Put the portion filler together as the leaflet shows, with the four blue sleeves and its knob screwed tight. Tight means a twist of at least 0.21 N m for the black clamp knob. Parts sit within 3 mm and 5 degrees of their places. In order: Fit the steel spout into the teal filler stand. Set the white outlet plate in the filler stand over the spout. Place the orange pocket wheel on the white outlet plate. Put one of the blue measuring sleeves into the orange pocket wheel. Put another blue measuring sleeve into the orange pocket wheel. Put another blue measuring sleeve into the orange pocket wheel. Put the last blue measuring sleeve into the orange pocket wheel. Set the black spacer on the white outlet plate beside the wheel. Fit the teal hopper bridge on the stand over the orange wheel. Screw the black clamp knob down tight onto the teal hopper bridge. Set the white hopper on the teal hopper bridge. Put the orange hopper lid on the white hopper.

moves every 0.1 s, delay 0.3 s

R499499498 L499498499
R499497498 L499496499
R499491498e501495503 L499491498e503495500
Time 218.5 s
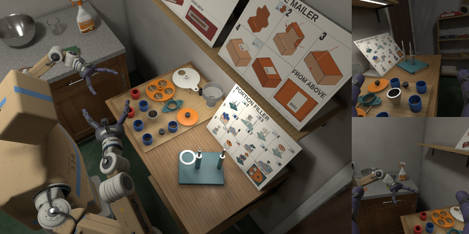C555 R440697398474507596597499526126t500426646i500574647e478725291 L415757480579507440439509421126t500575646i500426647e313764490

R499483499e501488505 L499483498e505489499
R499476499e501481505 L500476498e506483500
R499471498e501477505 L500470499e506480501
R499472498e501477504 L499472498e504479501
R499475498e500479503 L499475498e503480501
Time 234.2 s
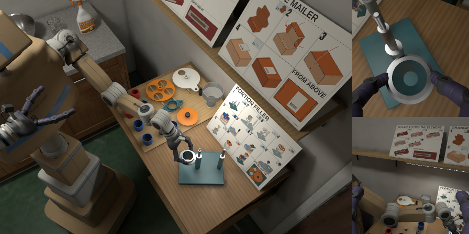C555 R408671385561507579580499439126t500426646i500574647e350701292 L512787398547585475454500411052t500534646i500465646e430746453

Lt500493499i500512498
Lt500501500i500499500
Lt500503500i500497500
L499499502t500504500i500495500
L499497502t500510500i500490500
L499492502i500489500
L499486504t500506500i500495500
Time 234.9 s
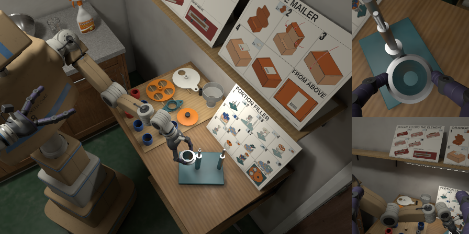C555 R408671385561507579580499439126t500426646i500574647e350701292 L512787398547585475454500411056t500536646i500463646e430747453

L499482517500499499500t500501500
L499481532500498499500i500502500
L499484544499497499500
L499488553499497498500
L498493556499497498500
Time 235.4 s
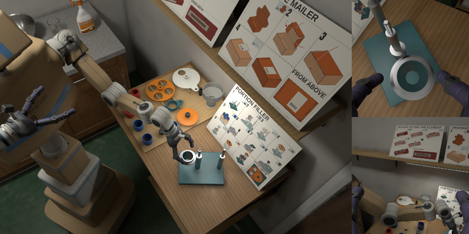C555 R408671385560507579580499439126t500426646i500574647e350701292 L512783401548585476454500411075t500545646i500454646e430747455

L499495557499496498500
L499497557
L499499556500497499500
L499501557500497498500
L499503557500497498500
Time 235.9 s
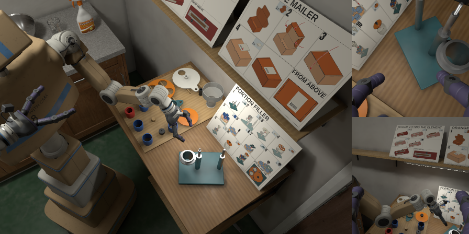C555 R408671386560507579580499439126t500426646i500574647e350701292 L512778427552582476459499409073t500545646i500455646e424757465

L499505556500497499500
L500506556500497499500
L500506555500498498500
L500506556500498498500
L500507556500497499500
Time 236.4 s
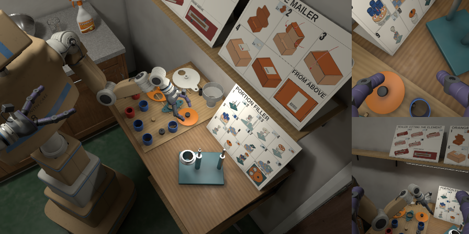C555 R408671386560507579580499439126t500426646i500574647e350701292 L512779456555581478463499407073t500545646i500455646e418761467

L501507557500497499500
L501507555501498499500
L501509556501497499500
L500511555500497499500
L499513554500497499500e515494527
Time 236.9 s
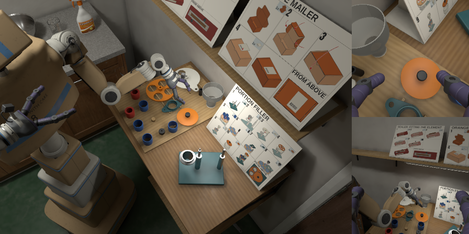C555 R408671386561507579580499439126t500426646i500574647e350701292 L513783484558579479467499406073t500545646i500455646e422758466

L499515554500497498500e512495532
L499516552500496498500
L499517552500496499500
L499518551501496499500
L499517548501496499500
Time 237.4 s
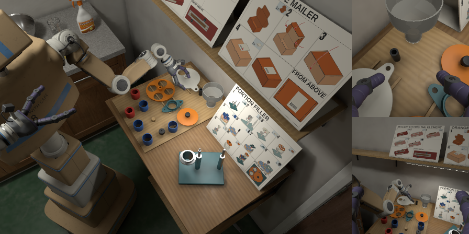C555 R408671386561507579580499439126t500426646i500574647e350701292 L513790513560578481471500404073t500545646i500455646e431754477

L499515542500496500500
L499511532500497500500
L499505519501498500500
L498501509
L498499502
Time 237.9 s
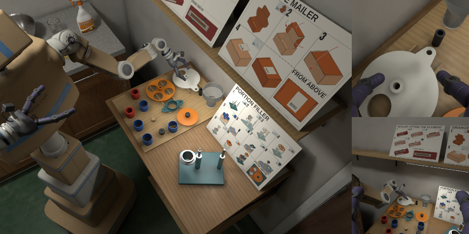C555 R408671386561507579580499439126t500426646i500574647e350701292 L514800539562577484477499403073t500545646i500455646e433751497

hold
hold
hold
L499498500
L499503499t500488500i500512500
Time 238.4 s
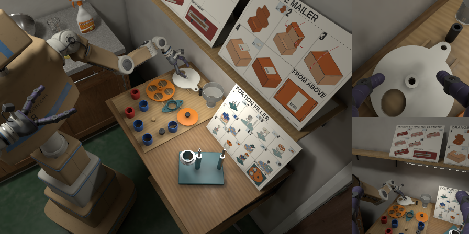C555 R408671386561507579580499439126t500426646i500574647e350702292 L514802544563577486478500402073t500545646i500455646e433750502

L498511499
L498516498t500488500i500512500
L498518498t500494499i500510499
L498516499t500497500i500504500
L498512500t500491499i500513498
L498506500t500500501i500499501
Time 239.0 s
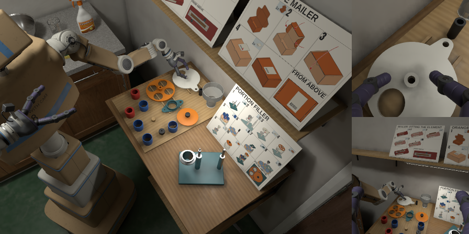C555 R408671386561507579580499439126t500426646i500574647e350701292 L514807544563577486478500402051t500534646i500466646e432750504

hold
hold
L499498499t500502500
hold
hold
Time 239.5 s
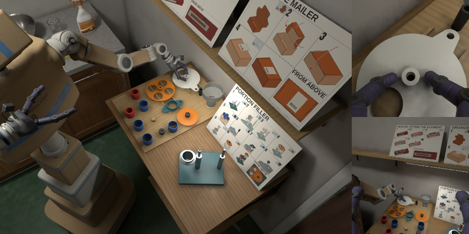C555 R408671386561507579580499439126t500426646i500574647e350701292 L514813544563577486478500402040t500529646i500472646e431750506

Lt500495500i500505500
L499499500
Lt500495500i500505500
L498499499t500495500i500505500
Lt500495500i500505500
Lt500495500i500505500
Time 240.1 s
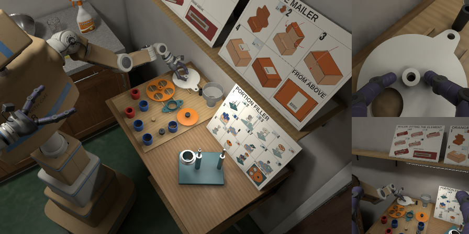C555 R408671386561507579580499439126t500426646i500574647e350701292 L514813544563577486479500402037t500527646i500473647e431750506

Lt500495500i500505500
Lt500495500i500505500
Lt500495500i500505500
Lt500494500i500505500
Lt500495498i500507498
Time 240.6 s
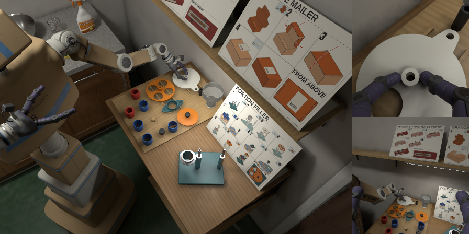C555 R408671386561507579580499439126t500426646i500574647e350701292 L514813544563577486478500402025t500521646i500479647e431750506

Lt500485494i500521491
Lt500476488i500534481
L499498500t500474486i500537478
L498492500t500474487i500537479
L498484499t500477489i500534482
L498472496500499500500t500483493i500526488
L496462491500497500500t500489496i500518493
L493457480500494500500t500486495i500522491
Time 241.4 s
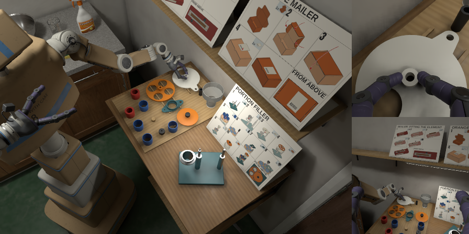C555 R408671386561507579580499439126t500426646i500574647e350701292 L514811544563577486479500402017t500517645i500483646e431750506

L491457470500491501500t500483493i500526488
L491458465500488502500t500480491i500529486
L492458463500487502500t500477489i500533483
L495458462500485502500t500475487i500536480
L499459462499483501500t500474487i500537479
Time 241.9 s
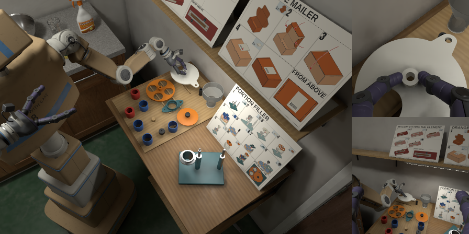C555 R408671386560507579580499439126t500426646i500574647e349702292 L511793535563578493489500401018t500518646i500483646e432754490

L503463463499482501500
L506468465499483500500
L508473466499483500500
L509477467499483499500
L511478467500482498500
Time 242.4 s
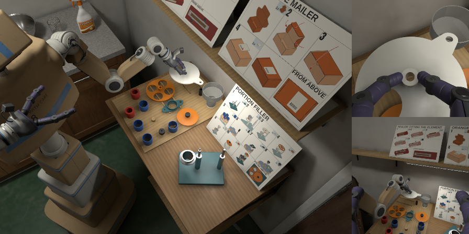C555 R408671386560507579580499439126t500426646i500574647e350701292 L511773516559580512519501402017t500517646i500483646e422761488

L513479469500482498500
L515480470500482498500
L517481472500482498500
L518482473500483499500
L516483477500485499500
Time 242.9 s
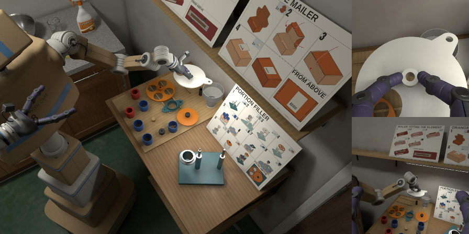C555 R408671386561507579579499439126t500426646i500574647e350701292 L517762500554578531548500413017t500517646i500483646e430751505

L512486482500490499500
L507490488500493499500
L502494495
L500496499
hold
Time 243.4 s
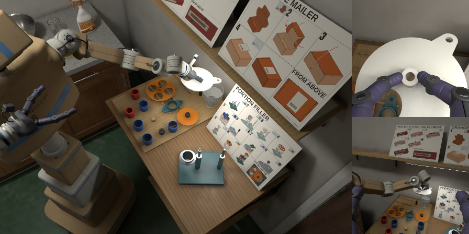C555 R408671386561507579579499439126t500426646i500574647e350701292 L526755488546577545570501428017t500517646i500483646e446736497

hold
hold
hold
L497498499
L497498498
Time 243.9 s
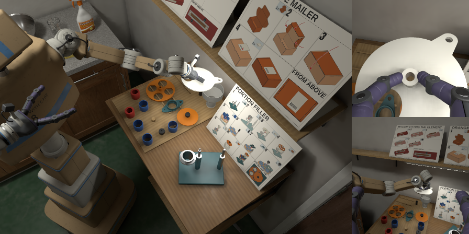C555 R408671386561507579580499439126t500426646i500574647e350701292 L527755488545577545571500429017t500517646i500483646e447734495

hold
hold
hold
B501498499
B504492499
B508483500
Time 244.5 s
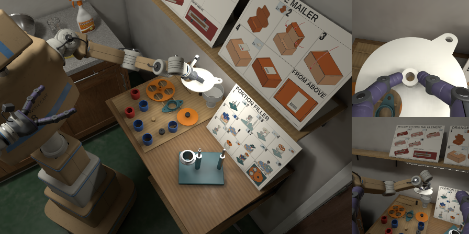C555 R408671386561507579580499439126t500426646i500574647e350701292 L526755487545577545571500429017t500517646i500483646e447734495

B512474500
B517464499
B522455499
L498497498 B525449500
B527444500
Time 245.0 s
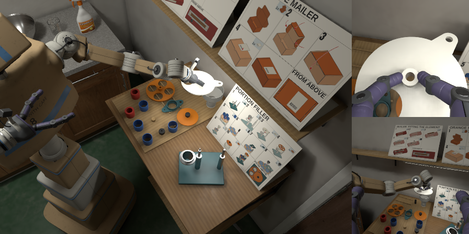C555 R408671380561507579579499439126t500426646i500574647e348702285 L526755480545577545570500429017t500517646i500483646e447734488

B529440499
B530437499
B530436499
B529439499
B528441499
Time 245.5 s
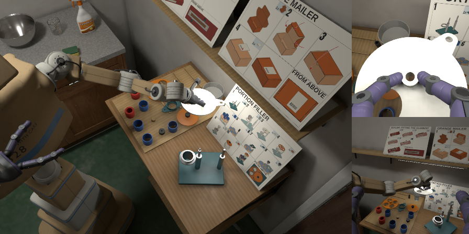C555 R407671349561507579579499439126t500426646i500574647e348701255 L526755449545577545570500429017t500517646i500483646e446734458

B527445499
B524450499
B520459499
B516466500
B511476500
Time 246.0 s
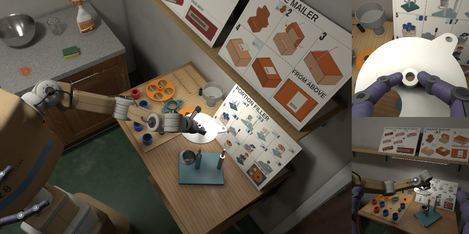C555 R405671313561507579579499439126t500426646i500574647e347701220 L524755414546577545570500429017t500517646i500483646e445734423

B507486500
hold
hold
hold
hold
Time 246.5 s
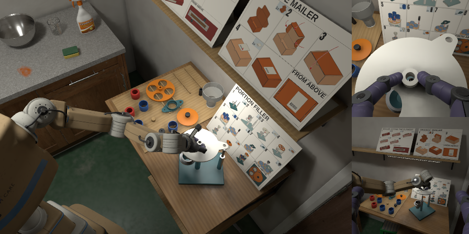C555 R404671295561507579579499439126t500426646i500574647e346701203 L524754396546577545570500429017t500517646i500483646e445734406

hold
L498502498501500499500
L498506500502500497500
L498511501504500496500
L498514501505500495500
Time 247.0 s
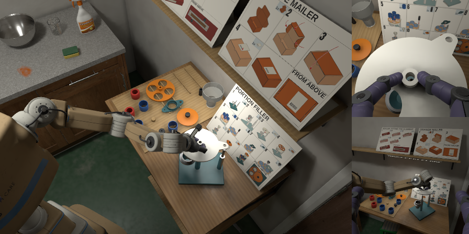C555 R405671296561507579579499439126t500426646i500574647e346701203 L524755396546577545570500429017t500517646i500483646e445734405

L498514500504500496500
L498511500502500497500
L498505500
hold
hold
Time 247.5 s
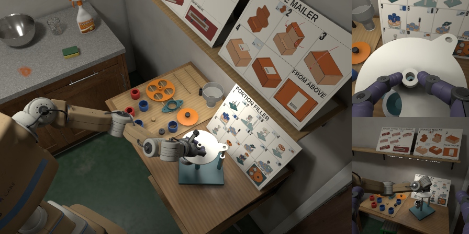C555 R405671296561507579579499439126t500426646i500574647e346701203 L524761396550571550570500429017t500517646i500483646e443736408

hold
L500500501
L501502502501499499500
L501505501
L499507500
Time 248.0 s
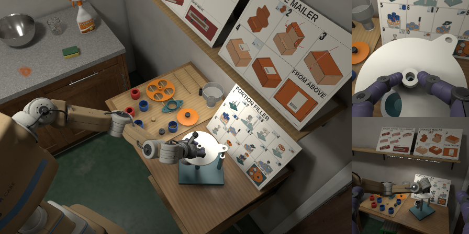C555 R405671296561507579579499439126t500426646i500574647e346701203 L524763396551570550570500429017t500517646i500483646e442737408

L498509500
L498507500
L498504500
hold
hold
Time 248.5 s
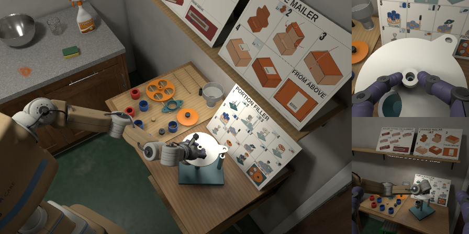C555 R405671296561507579579499439126t500426646i500574647e346701203 L525767397551569551571500429017t500517646i500483646e442738407

hold
L499499500500501500500
L499500500
L498501500
L498501500
L498500500
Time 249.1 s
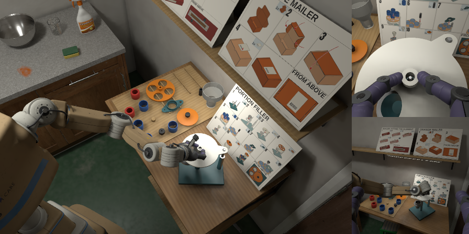C555 R405671296561507579579499439126t500426646i500574647e346701203 L525769397551569551570500429017t500517646i500483646e442739407

L498499500
hold
hold
L498505500
L498513500
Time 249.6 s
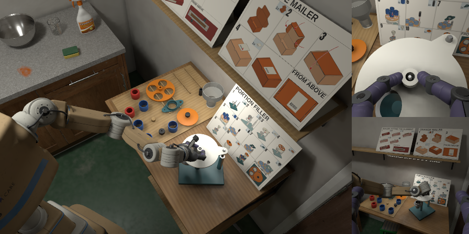C555 R405671296561507579579499439126t500426646i500574647e346701203 L525770397551569551570500429017t500517646i500483646e441739407

L498518500
L499517500
L498517500
L498514500
L498507500
